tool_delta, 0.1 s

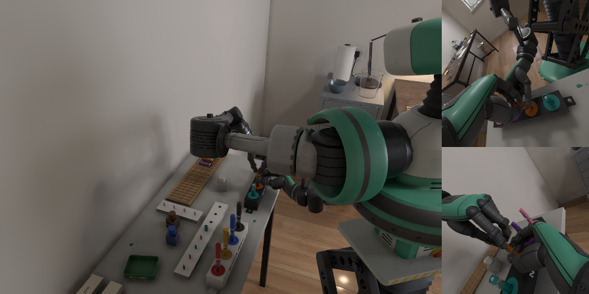R 143 767 989, -95 21 23, 23 -1 97, 7, tips 17 36 124, 24 59 125, 8 58 125, -11 43 56, -22 42 51. L 135 728 993, 0 100 0, -99 0 15, 2, tips 15 -39 124, 24 -56 126, 5 -54 124, -10 -42 56, -22 -42 50. Base. Camera 840, 0 54 84, 100 0 0

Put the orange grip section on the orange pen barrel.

R501499500500500500493t502526489i498487495m498485492r500500500l500500500 L498497500501500559498t499486495i498510496m500506497r500499500l500500500 B500500500
